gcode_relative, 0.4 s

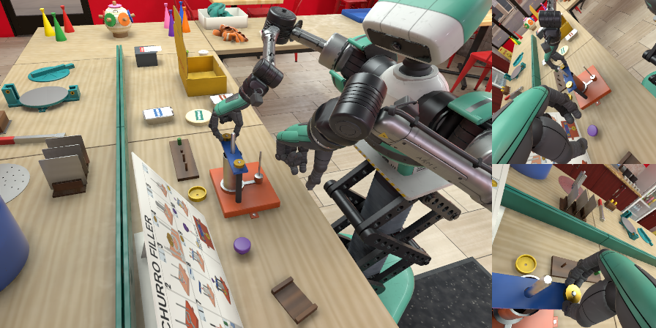R 533 -154 170, 0 0 -100, 91 -41 0, 22, tips 13 27 124, 24 61 125, 7 67 126, -10 43 55, -22 42 51. L 485 218 315, 0 0 -100, -2 100 0, 30, tips 15 -24 125, 24 -69 125, 7 -69 125, -10 -40 66, -21 -39 60. Base. Camera 736 607 690, -26 -74 -62, -95 30 4

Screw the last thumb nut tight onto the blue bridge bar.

T1 G91 G1 X-0.4 Y0.1 Z-1.2 A0.5 B0.1 C25.6 S30.7
T1 M100 (thumb) 0.2 -6.1 0.4
T1 M100 (index) 0.4 6.6 0.4
T1 M100 (middle) 0.0 4.5 0.1
T1 M100 (ring) 0.2 -0.5 1.5
T1 M100 (little) -0.3 -1.0 1.0
T2 G91 G1 X0.0 Y0.0 Z0.0 A0.0 B0.0 C0.0 S30.0
M100 (base) 0.0 -0.1 -0.1
